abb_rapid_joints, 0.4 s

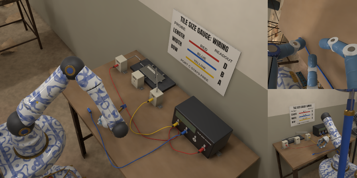R joints 5 46 -43 114 -112 -94 -165, 429 -65 61, 18 81 -56, -12 -54 -83, 28, tips 0 -22 146, 19 11 146, -19 11 147. Torso joints 497. Base. Camera 25 -820 1166, 42 53 -73, 80 -61 1
MoveAbsJ [5.3,46.1,-43.3,113.7,-112.2,-94.4,-165.5], vmax, fine, tool0;
g_MoveTo 27.7;
Set_thumb [0.0,-21.9,146.3];
Set_index [19.2,11.2,146.3];
Set_middle [-18.6,10.9,146.8];
Set_torso [497.1];
Set_base [0.0,0.0,0.0];

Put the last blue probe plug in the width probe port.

MoveAbsJ [-0.3,44.1,-41.1,122.2,-114.0,-89.8,-171.5], vmax, fine, tool0;
g_MoveTo 27.8;
Set_thumb [0.0,-22.3,146.3];
Set_index [19.2,11.2,146.2];
